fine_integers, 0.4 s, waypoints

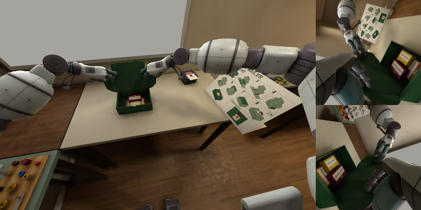R 772 -67 201, 56 23 -80, -10 97 21, 46, tips 20 17 153, 29 81 155, 6 87 155. L 772 194 206, 55 -22 -80, 10 97 -20, 41, tips 20 -23 153, 30 -77 154, 6 -93 154. Base. Head -10 50. Camera 175 -14 618, 63 -11 -77, -17 -98 0
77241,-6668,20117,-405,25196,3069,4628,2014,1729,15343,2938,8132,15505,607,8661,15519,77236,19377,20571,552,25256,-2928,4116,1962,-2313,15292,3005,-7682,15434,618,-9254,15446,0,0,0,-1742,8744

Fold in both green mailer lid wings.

76633,-6211,19998,1382,25092,2495,3430,2151,1862,15343,2937,6992,15463,615,7587,15476,76710,18916,20523,-1375,25098,-2384,0,2309,-4994,14750,2934,-6232,14969,627,-8067,15214,-4,-12,-2,-1737,8743
